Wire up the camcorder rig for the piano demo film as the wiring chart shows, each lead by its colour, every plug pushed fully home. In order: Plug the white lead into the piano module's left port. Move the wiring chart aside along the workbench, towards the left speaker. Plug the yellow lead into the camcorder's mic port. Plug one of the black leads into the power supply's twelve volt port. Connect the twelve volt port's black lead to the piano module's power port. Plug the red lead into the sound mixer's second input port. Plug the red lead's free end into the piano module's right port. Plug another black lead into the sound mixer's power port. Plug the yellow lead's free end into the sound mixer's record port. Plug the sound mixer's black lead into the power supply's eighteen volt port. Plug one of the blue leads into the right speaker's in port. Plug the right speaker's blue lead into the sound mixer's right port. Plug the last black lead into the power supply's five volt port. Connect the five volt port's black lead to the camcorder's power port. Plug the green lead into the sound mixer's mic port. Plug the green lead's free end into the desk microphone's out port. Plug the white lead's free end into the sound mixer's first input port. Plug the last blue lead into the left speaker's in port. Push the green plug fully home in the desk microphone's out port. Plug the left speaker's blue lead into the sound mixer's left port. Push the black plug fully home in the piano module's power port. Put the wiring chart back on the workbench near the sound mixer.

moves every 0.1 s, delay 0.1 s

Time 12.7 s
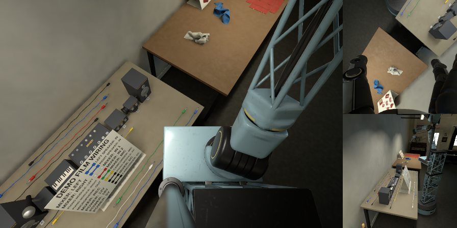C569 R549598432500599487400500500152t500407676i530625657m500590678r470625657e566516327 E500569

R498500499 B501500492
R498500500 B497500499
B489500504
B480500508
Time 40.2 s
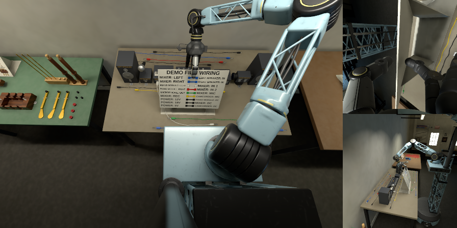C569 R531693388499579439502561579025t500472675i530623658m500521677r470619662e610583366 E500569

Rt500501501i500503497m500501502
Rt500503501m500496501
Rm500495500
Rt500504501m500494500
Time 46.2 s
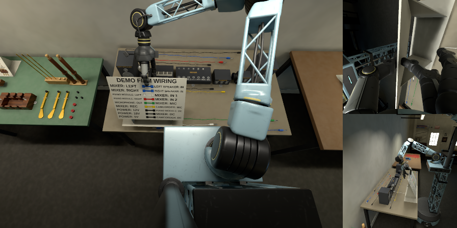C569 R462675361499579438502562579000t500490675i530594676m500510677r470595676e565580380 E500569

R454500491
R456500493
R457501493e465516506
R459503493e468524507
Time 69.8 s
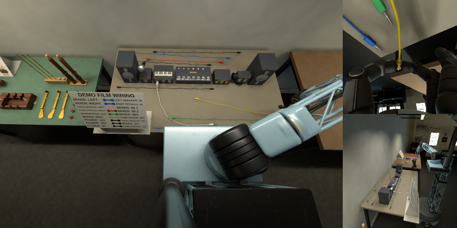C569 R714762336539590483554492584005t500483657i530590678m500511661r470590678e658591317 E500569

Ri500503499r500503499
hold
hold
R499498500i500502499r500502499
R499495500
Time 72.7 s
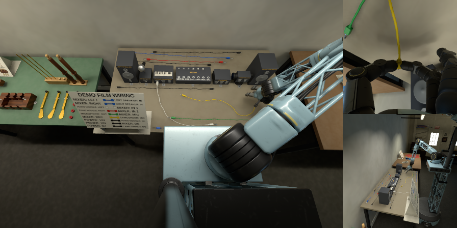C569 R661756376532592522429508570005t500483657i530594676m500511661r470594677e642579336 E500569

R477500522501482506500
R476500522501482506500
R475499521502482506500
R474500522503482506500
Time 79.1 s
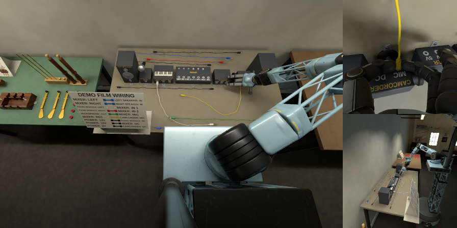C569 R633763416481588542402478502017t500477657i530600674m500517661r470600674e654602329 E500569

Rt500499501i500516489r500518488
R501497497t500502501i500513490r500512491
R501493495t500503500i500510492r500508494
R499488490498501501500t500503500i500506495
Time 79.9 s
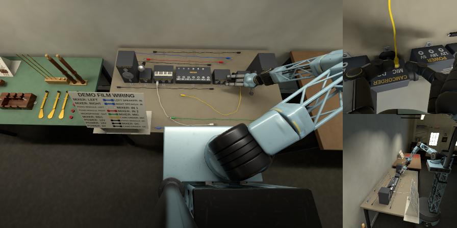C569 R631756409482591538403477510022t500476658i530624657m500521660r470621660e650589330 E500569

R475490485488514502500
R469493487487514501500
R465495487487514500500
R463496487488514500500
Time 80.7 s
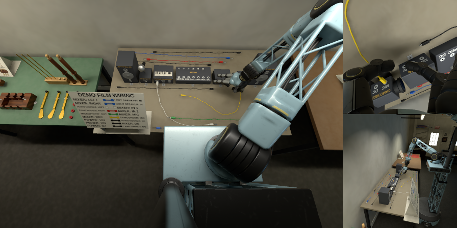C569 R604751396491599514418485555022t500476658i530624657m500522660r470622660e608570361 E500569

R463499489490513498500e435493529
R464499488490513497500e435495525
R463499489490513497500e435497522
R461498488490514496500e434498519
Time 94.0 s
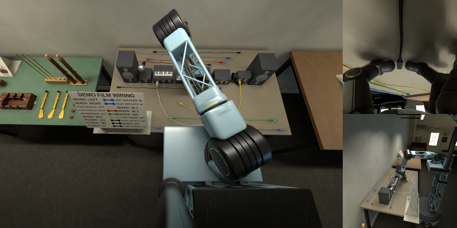C569 R576777385539591483554493584021t500477656i530625657m500522660r470622660e499612378 E500569

Rt500499503m500498500r500503497
Rt500503502m500495500
hold
Rm500495500
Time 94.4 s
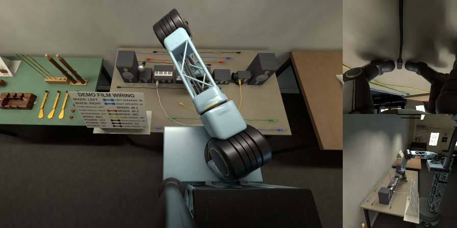C569 R576777385538591483554493584017t500478656i530625657m500519660r470621660e499612378 E500569

Rt500502502m500495500
Rm500495500
Rt500502502m500495500
Rt500499502m500499500
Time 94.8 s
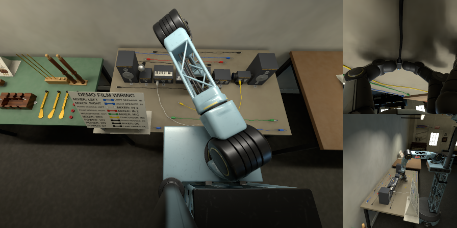C569 R576777385538591483554493584010t500481656i530625657m500514660r470621660e499612378 E500569

Rt500504499i500497503m500490494r500502498
Rt500511494i500493506m500480486r500499501
R501503501t500516491i500493506m500473480r500495504
R501501500i500492506m500475482r500493505
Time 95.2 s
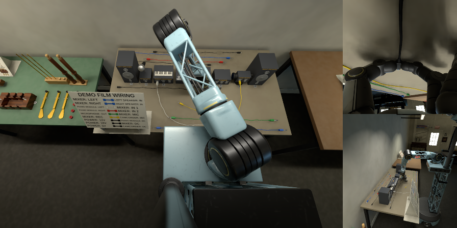C569 R576777386539591483554493584006t500482655i530622659m500511659r470619662e499612377 E500569

R501498500t500516492i500492506m500473482r500492506
R502493499i500492506r500492505
R505487497t500516491i500492506r500492505
R512482496t500515492i500492505m500475483r500493504
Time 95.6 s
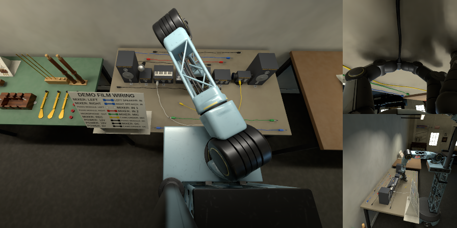C569 R576775385539591484554492584005t500483656i530615665m500511659r470609669e499609377 E500569

R520480493t500512494i500492505m500479487r500492505
R530479491t500509496i500492505m500484491r500492505
R539480487t500507497i500492505m500487493r500493503
R545482485499501500500i500492505m500486492r500499500
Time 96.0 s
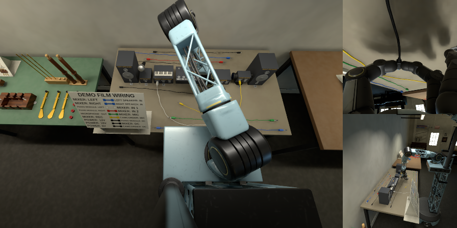C569 R587767382539591484554492584005t500482656i530606671m500511660r470600675e511600380 E500569

R549485484t500510495i500491504m500483490r500500499
R551487484t500512493i500494503m500480487r500498501
R551488484500500499500t500513492i500495502m500478485
R551490483t500515491m500475483r500497501
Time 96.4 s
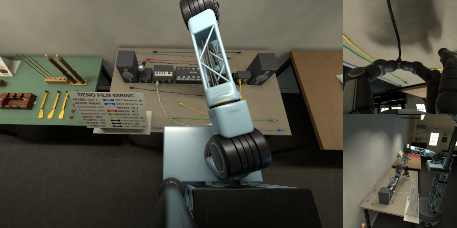C569 R605761376539591482554493584005t500482656i530597675m500511660r470598675e526595383 E500569

R551492483m500476484
R552493484m500475483r500499500
R553494483t500516490m500473480
R553495483
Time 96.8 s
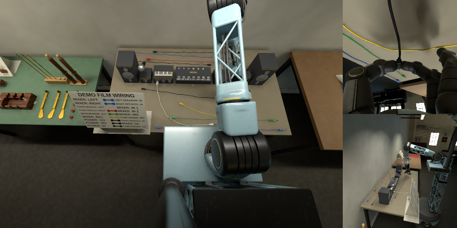C569 R630757368539590482554493584005t500483656i530594676m500511660r470594676e554590384 E500569

R552496483m500473481
R552497483
R552498483
R552498483
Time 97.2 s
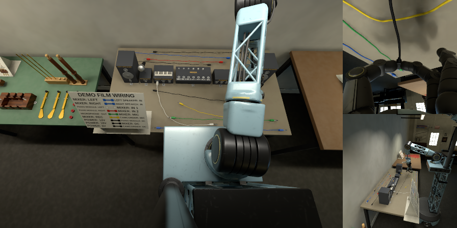C569 R652756361539590482554493584005t500483656i530594676m500511660r470594676e577589381 E500569

R552498483
R553498484
R553499483
R552499483
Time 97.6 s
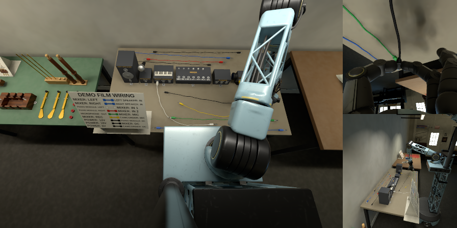C569 R675755354539590482555493584005t500483656i530594676m500511660r470594676e598590374 E500569

R551498483
R551498484
R552498484
R550497484
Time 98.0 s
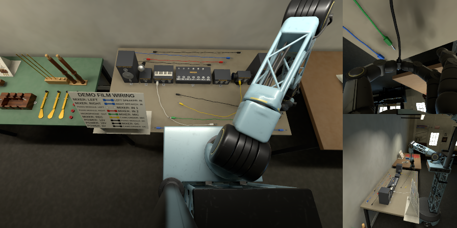C569 R697755347539590482555493584005t500483656i530594676m500511660r470594676e616592365 E500569

R547497485
R539497488t500515491m500476483
R531497491t500517490m500473481
R521497494t500515491m500475483r500499500
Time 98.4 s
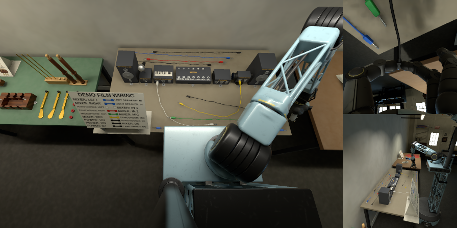C569 R716754341539591482555493584005t500483656i530594676m500511660r470594676e629593356 E500569

R512498496t500512493i500497501m500480487r500497501
R505499498t500509495i500494503m500485491r500494502
Rt500507496i500496502m500488493r500497501
Ri500501500r500501500
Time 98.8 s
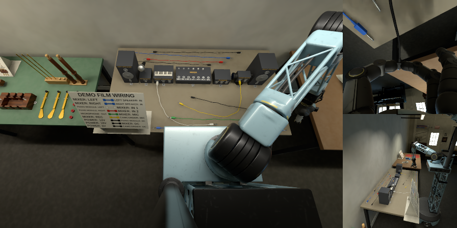C569 R721753339539590483555493584005t500483656i530592677m500511660r470591677e631594354 E500569

Rr500503499
R500499500
R500497500i500502499r500502499
R500495499
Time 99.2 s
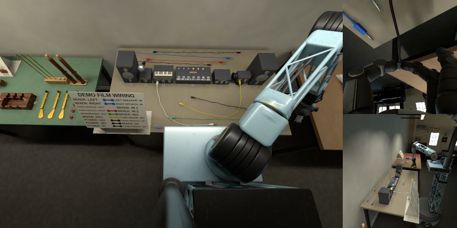C569 R721753339539590483554492584005t500483656i530593677m500511660r470593677e631593354 E500569

R499490499
R498485498
R496479499500498501500
R494475499499495502500
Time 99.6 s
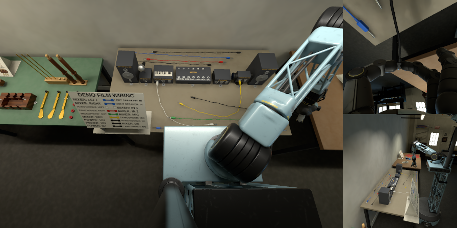C569 R720747339539591483553493584005t500483656i530594677m500511660r470594676e630587352 E500569

R489472500499492504500t500508496i500501499m500486492r500501500
R483473502499489506500t500510495m500483490
R478474503499486507500t500512494m500481488
R473476504499484507500t500513492m500478486
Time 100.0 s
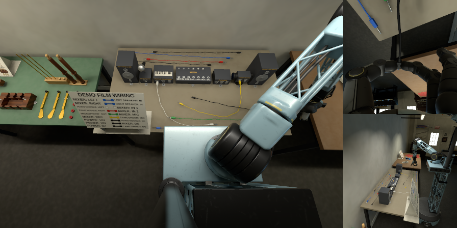C569 R713735340535593488539497592005t500483656i530594676m500511660r470595676e630572345 E500569

R467477506500483507500t500515491m500475483
R462478509500483508500t500516490m500473481
R459479510500482508500
R456480511501482507500
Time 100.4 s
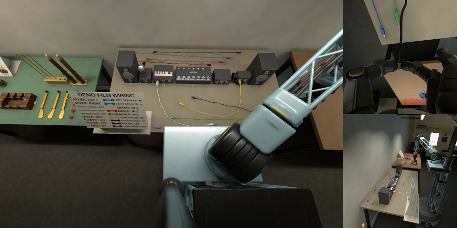C569 R697726343528596496514500599005t500483656i530594676m500511660r470595676e628556334 E500569

R454482512501482506500
R453484514501482506500
R453488516501482506500
R454491517502482506500
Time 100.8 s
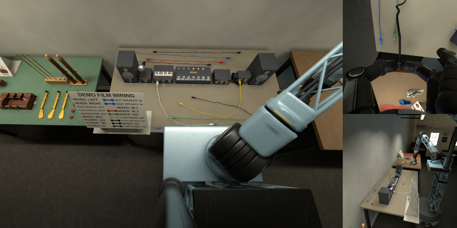C569 R680719348521598503490499600005t500483656i530594676m500511660r470595676e625546328 E500569

R453494518503482506500
R454497519503482505500
R454501521503482505500
R454505522503482505500
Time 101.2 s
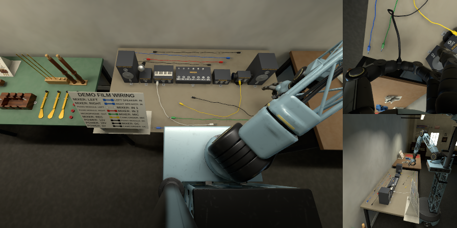C569 R660717357513599511464494593005t500483656i530594676m500511660r470595676e623540323 E500569

R456508523504482504500
R457511524505482503500
R457514526505482503500
R457517526505482503500
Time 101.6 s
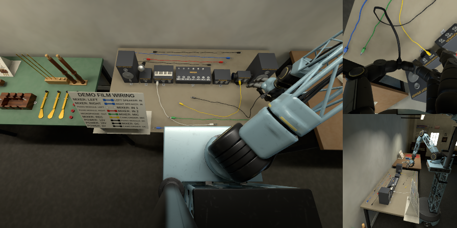C569 R641721367504598519441488579005t500483656i530594676m500511660r470595676e624541323 E500569

R458521526505483502500
R460523526506483502500
R460526527506483502500e508527521
R462527525506484501500t500515491m500476484r500499500e505530524
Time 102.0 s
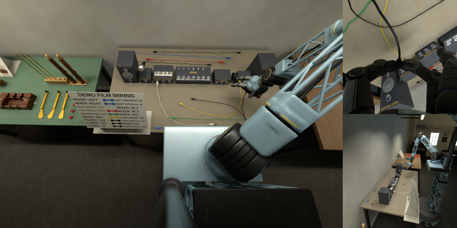C569 R621731380495596527421480557005t500483656i530594676m500511660r470595676e626553334 E500569

R463530525506484500500t500516489m500473481
R463532525507484500500
R465533525507485500500r500501500
R468535523507486500500
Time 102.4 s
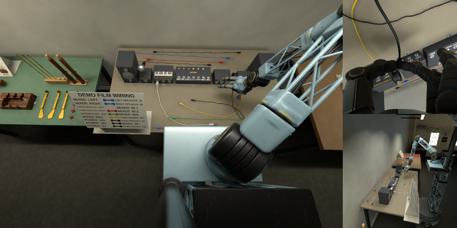C569 R605745391487593533410475535005t500483656i530594676m500511660r470594676e625567347 E500569

R471537523507486500500
R474538522506486499500
R480537520506488499500
R485534517506490499500
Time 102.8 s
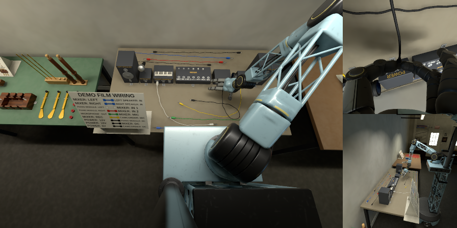C569 R594759400481591538405474516005t500483656i530594676m500511660r470595676e623581356 E500569

R491528512505492499500
R495521509504495500500
R498514506502497500500
R500508503501498500500e502510501
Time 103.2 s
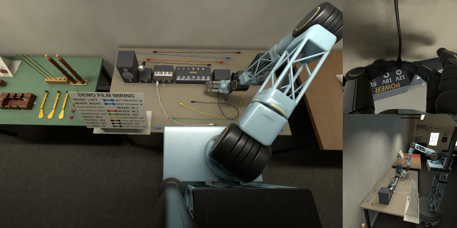C569 R590771405477588541404474504005t500483656i530594676m500511660r470595676e623597361 E500569

R500503501t500514492i500498501m500477486r500498501e503506499
Rt500510494i500494503m500482490r500495502e503501498
Rt500507496m500487493
Ri500499501m500488494r500498500
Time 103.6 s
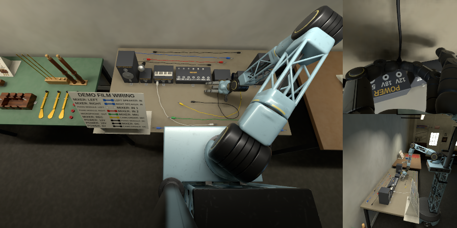C569 R590772406477588541404474503005t500483656i530590678m500511660r470591678e624598361 E500569

R500500501i500502499r500501499
R500500502500500501500i500503498r500503499
R500500504500500503500
R499500507500499506500
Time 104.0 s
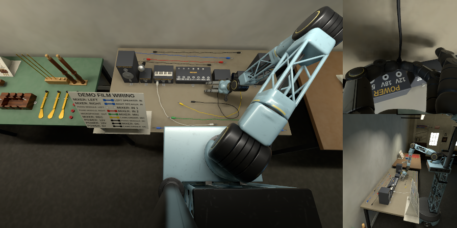C569 R591772406476588541404472503005t500483656i530592677m500512660r470593677e627599359 E500569

R500500510500499508500t500508495i500502499m500486492r500501499
R501500510500499508500
R502499511501500507500t500510494m500483490
R501499510501500505500m500484491
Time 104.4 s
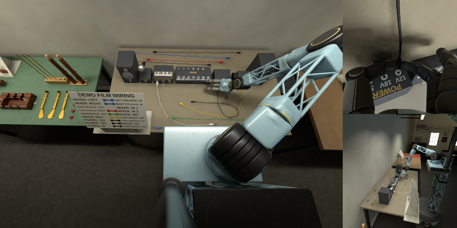C569 R590772411466585541407462502005t500483656i530594676m500511660r470594676e643608345 E500569

R501499509500500504500t500508496i500500501m500487493r500500501
R500500507500500502500t500507496m500488493
R501500504
R499500502
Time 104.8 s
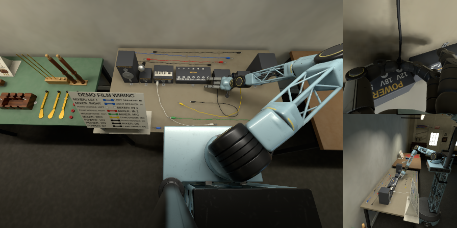C569 R590772414464584541409460502005t500483656i530594677m500511660r470594677e648613339 E500569

Rt500508495i500500499m500487492r500500499
Rt500507496m500488493
hold
Ri500501500
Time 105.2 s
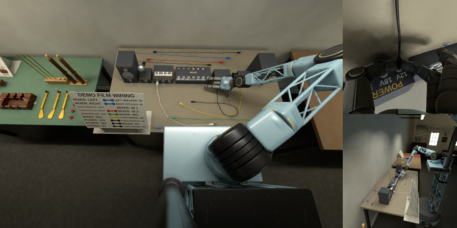C569 R591772414464584541409459502005t500483656i530594676m500511660r470594676e649614339 E500569

R500500501
R500500503
R500500505
R500500505t500509495m500485491
Rt500511494m500482489
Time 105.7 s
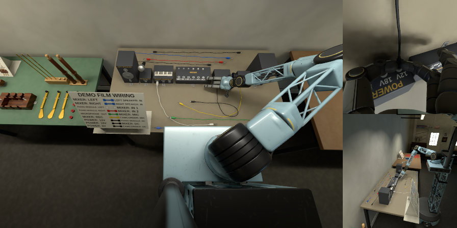C569 R590772415464584541409459502005t500483656i530594676m500511660r470594676e649614339 E500569

Rt500512493m500479487
Rt500514492m500477484
Rt500516491m500474482
R500500504t500516490m500473481
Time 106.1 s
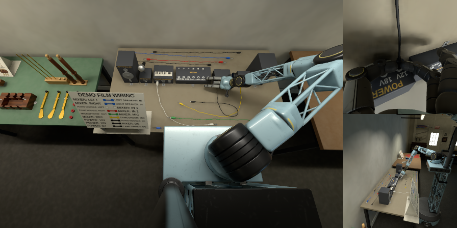C569 R590772415464584541409459502005t500483656i530594676m500512660r470594676e649614339 E500569

R500500506
R500501508
R500501509
R500501509
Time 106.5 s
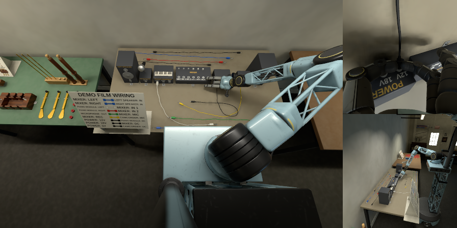C569 R591772416464584541409459502005t500483656i530594676m500512660r470594676e649615339 E500569

hold
Rt500515491m500472479
R500500507
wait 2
R500500505
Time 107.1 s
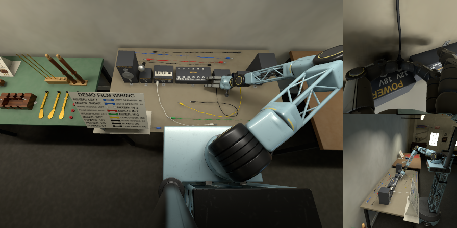C569 R590772416464584541409459502005t500483656i530594676m500512660r470594676e649615339 E500569

R500499503
R501499503
R501498503
R501498504
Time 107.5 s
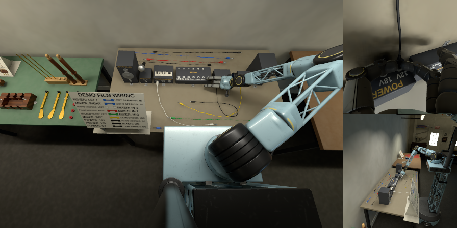C569 R591772416464584541409459502005t500483656i530594676m500512660r470594676e649615339 E500569

R501498506
R501498507
hold
hold
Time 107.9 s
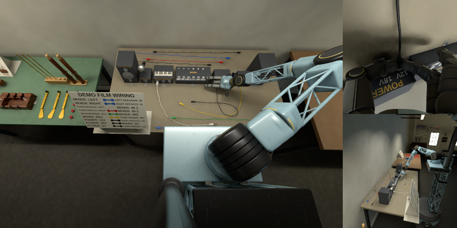C569 R591772416464584541409459502005t500483656i530594676m500512660r470594676e649615339 E500569

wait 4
R500500504
R500500502t500512493m500478485
R500500501t500504498m500492496
Rt500499500m500499500
